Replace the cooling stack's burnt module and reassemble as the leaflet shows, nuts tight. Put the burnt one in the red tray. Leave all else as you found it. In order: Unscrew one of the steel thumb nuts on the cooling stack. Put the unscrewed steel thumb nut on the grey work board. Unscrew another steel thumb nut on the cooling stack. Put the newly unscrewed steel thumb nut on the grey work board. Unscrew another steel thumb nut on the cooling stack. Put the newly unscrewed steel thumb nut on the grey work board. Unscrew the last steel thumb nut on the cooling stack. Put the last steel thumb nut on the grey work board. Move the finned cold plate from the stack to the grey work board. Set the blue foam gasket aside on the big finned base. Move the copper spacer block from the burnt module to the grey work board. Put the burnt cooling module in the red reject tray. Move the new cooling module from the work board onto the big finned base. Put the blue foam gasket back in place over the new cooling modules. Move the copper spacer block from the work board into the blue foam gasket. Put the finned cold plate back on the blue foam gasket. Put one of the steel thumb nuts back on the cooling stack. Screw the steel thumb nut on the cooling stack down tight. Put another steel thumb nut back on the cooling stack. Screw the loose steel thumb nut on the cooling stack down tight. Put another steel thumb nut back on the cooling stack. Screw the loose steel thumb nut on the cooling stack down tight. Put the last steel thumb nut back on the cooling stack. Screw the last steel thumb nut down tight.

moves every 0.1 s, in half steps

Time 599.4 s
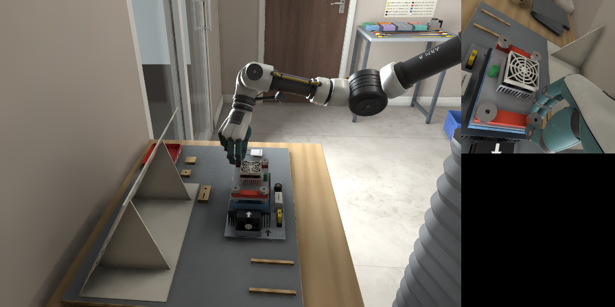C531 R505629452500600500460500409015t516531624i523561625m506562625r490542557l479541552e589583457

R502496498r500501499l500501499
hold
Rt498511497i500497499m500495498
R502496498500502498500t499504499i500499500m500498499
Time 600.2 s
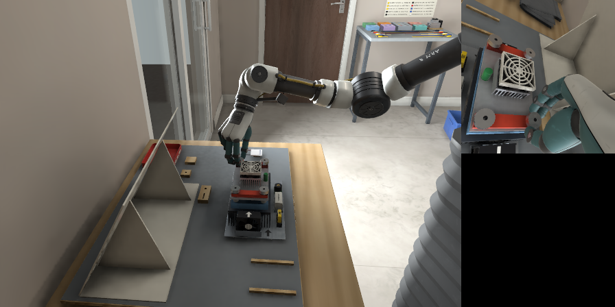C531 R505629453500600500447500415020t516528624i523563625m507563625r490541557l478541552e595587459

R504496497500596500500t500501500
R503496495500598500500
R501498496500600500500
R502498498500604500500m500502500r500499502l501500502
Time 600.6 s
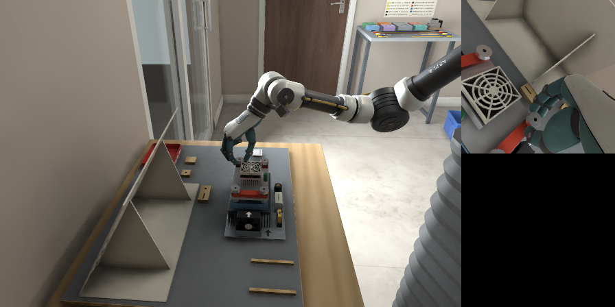C531 R505629452500600499402500478020t516529624i523564625m507564625r490541557l478541552e606597456

R502498498502606500500
R502498498502608500500
R502498498502608498500r500500501l500499501
R502498498502608498500
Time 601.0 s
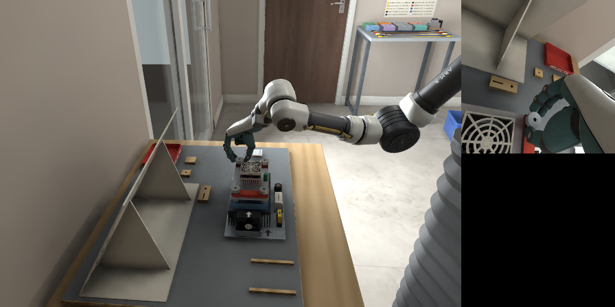C531 R505629453500600499414500552021t516529624i523564625m507566625r490540559l479541554e604602438

R501498496502610498500i500501500
R501498496504592497500r500500501
R502496498504552497500
R502496500502518498500
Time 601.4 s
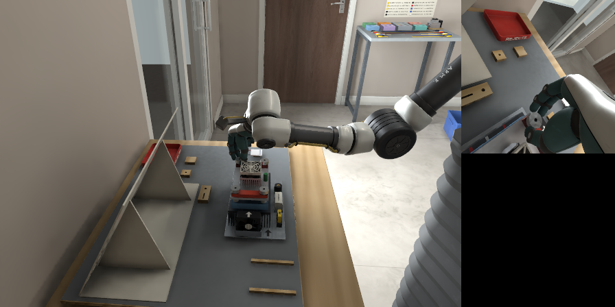C531 R505629452500600500458500591022t516529624i523565625m507566625r490540560l478540554e595597426

hold
R504496497
Rt499498501i500497501m500495500r500500506l501499506
R502496498500498500500
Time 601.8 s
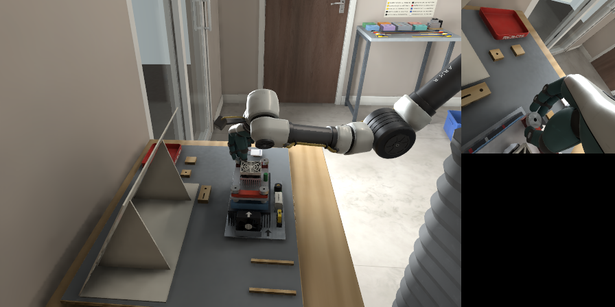C531 R505629452500600500461500592022t516528624i524565625m507565625r490540561l479540555e594597426

R502496498500496500500t499499500i500496500m500495500
R504496497500494500500t500503499i500499499m500499499l500500501
R504496497500478500500t500508498i500498499m500498498r500500499l500500499
R504498497500442500500t501512497i499496498m499495497r500500497l500500497
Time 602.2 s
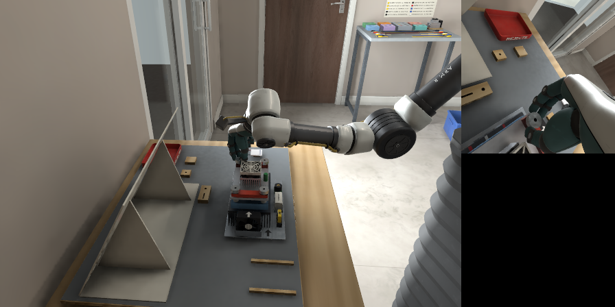C531 R505629452500600500454501589018t516529624i524562625m507563625r490540566l479539560e596598427

R504496499500410500500t501514496i499494498m499494497l501500497
R504496499500394502500t500512497r500500497
R502496500498392502500i499493498m500494498r500500497l501501497
R502496500498392500500
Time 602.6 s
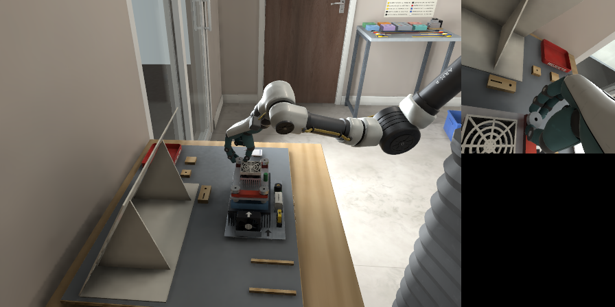C531 R505629452501600500408500539016t516531624i524562625m506562624r490540562l479539556e605602441

R502496500498394500500r500500497l500500498
R502496498498396500500r500500497l500500498
R502496498498398500500
R502496498498400500500
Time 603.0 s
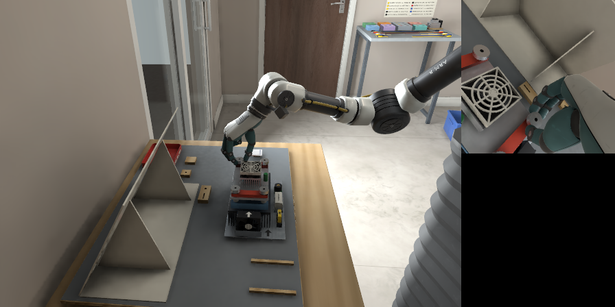C531 R505629452501600501404501474016t516531624i523562625m506562625r491540559l479540554e605595457

R502496500498402500500r499501498l500501498
R502496500498404500500
R502496498498406500500
R502496498498434500500
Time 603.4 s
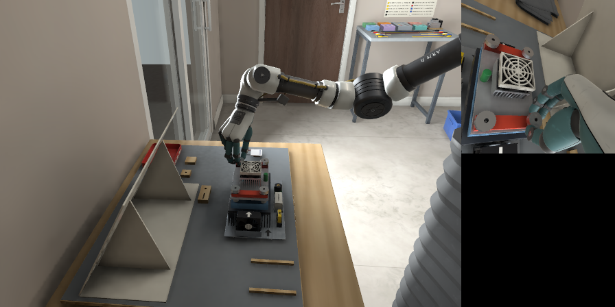C531 R505629453501600500450501413016t516531624i523562625m506562625r490541557l479541552e592585458

R502496498498470500500t499512496m500495498r500502499l500501499
R504496497
hold
Rt499511497i499495499m500496499
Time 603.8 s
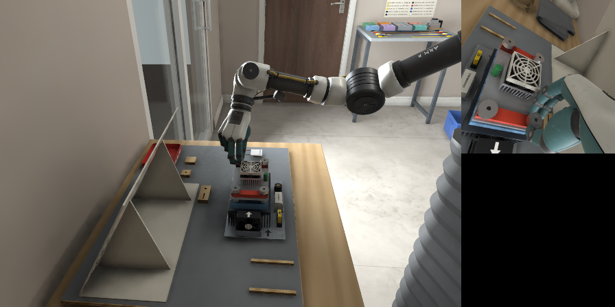C531 R505629453500600499462500407016t515531624i523561625m506562625r490543556l478542551e588582456

Rt500505499i500498499m500498499
R502496498500504502500t501499500i500501500m500500499
R502496498502532500500t501498500i500502500m500502500
R502496500502568500500t500499500i500502500
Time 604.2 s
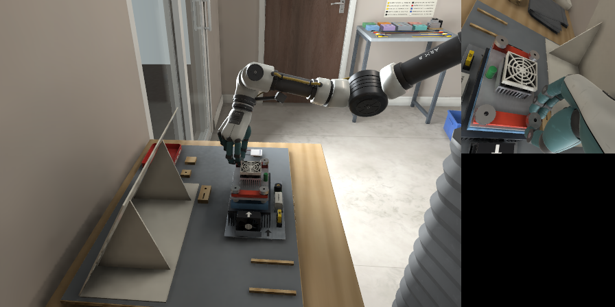C531 R505629452501600500448501414020t516528624i523563625m506563625r490543556l478542551e591584457

R504498499500590500500
R505496497500598502500
R504496497500600502500t500501500
R501496496500602500500
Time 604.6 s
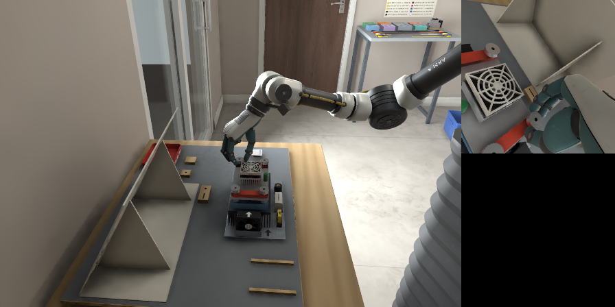C531 R506629453500600500405500468020t516529624i524564625m506564625r490543556l478542551e605595458

R500498498500602500500
R502498498502606500500
R502498498502608500500
R502498498502610500500
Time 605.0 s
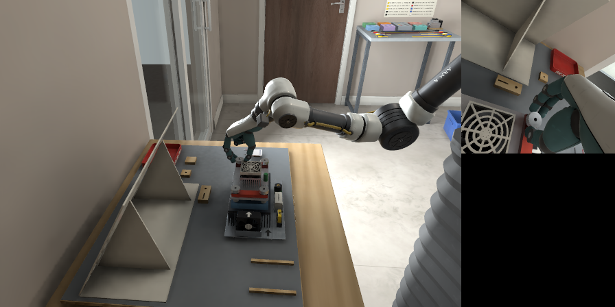C531 R505629452500600499406500533020t516529624i524564625m506564625r490543556l478542551e606602443

R502498498502608498500
R502496498502608498500
R502496498502596498500
R502496498504556499500
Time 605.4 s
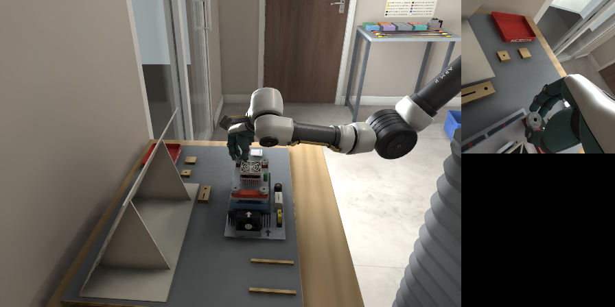C531 R505629452499600499453501588020t515529624i524564625m506564625r490543556l478542551e596598428

hold
R504498499502504498500
hold
hold
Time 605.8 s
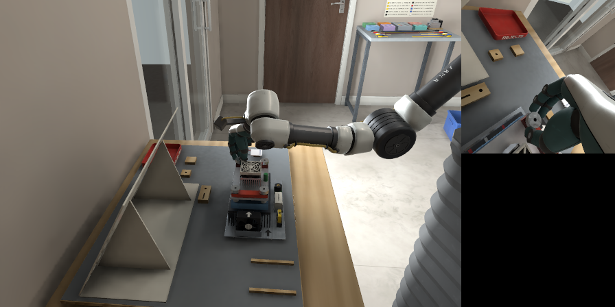C531 R505629453500600500462500592020t516528624i524564625m506564625r490543556l478542551e594597426

R502496498500498500500t499500500i500497500m500496500r500498510l501497509
R502496498498496500500
R502496498498494500500
R502496498500488500500t500503499i500501500m500500499
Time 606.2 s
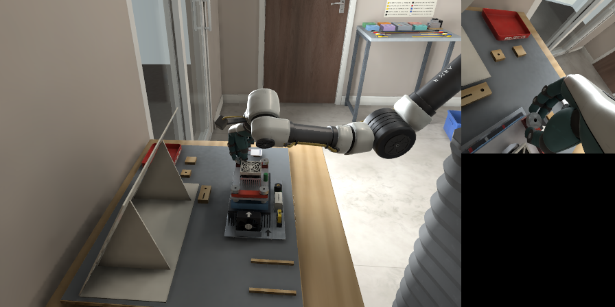C531 R505629453500600500458500591019t515528624i524562625m506561625r490541566l479538559e595597426

R504498497500454500500t501509498i499499499m500498498r500500499l500501499
R504498497500416500500t501514497i499496499m500495498r500500497l501500497
R504496499500396500500t501513497i499494498m500494498
R502494500500394502500i499493498m500494498r500500497l501500497
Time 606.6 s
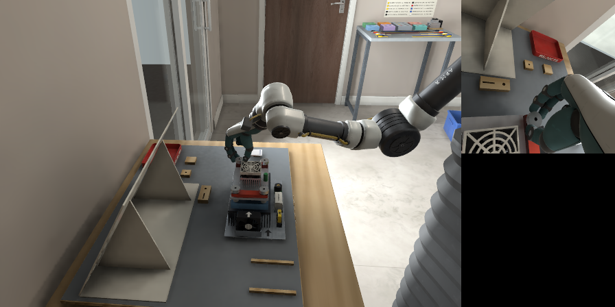C531 R505629452501600500415501553015t516532624i524563625m506561625r490541563l479539557e603601435

R500496500498392502500t500511497i499492498m500493498r500500497
R502496498498392500500m500494498l500500497
R502496498498396500500r500500497l500500498
R502496498498396500500
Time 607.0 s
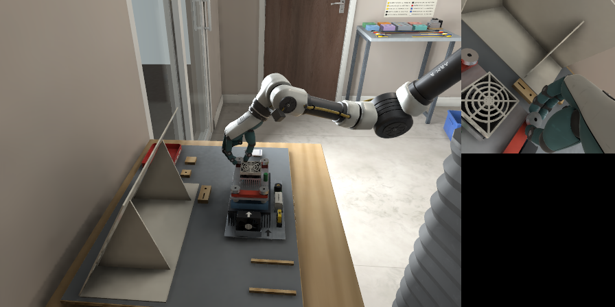C531 R505629453501600501401501488015t516531624i524562625m506561625r490540560l479539554e607598453

R502496498498400500500r500501497l500501498
R502496498498400500500
R502496498498402500500
R502496498498404500500t499512496r500501498l500501499
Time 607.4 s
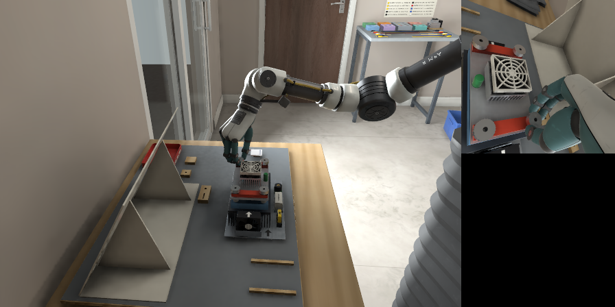C531 R505629453500600500439500421015t516531624i524562625m506560625r490541557l479540552e597588459

R504496497498422500500
R504496497498458500500
hold
Ri499494498m500496498r499501499l500501499
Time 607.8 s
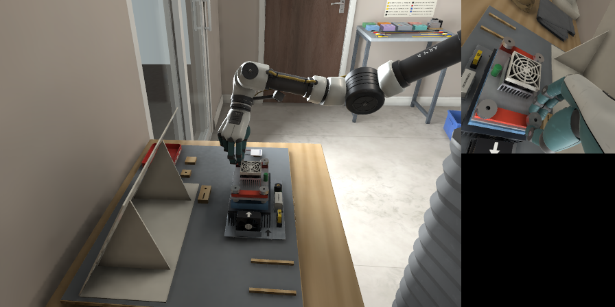C531 R505629452500600499463499407015t515531624i524562625m506560625r490542556l478541551e588581456

R504496497
Rt500507498i500497499m500497499
R504496497502504500500t500501500i500499500m500499500r501499500l500499501
R502496498502522500500t500498500i500502500m500502500
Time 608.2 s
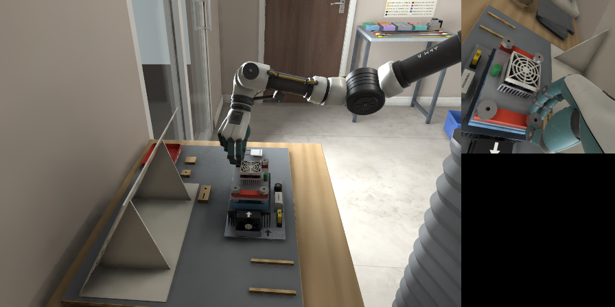C531 R505629452501600500460500408017t515529624i524562625m506561625r490542556l478541551e588582456

R504496499500558500500t500498500i500503500m500502500
R504496499500584500500m500502500
R505496497500596502500
R502496498500598502500
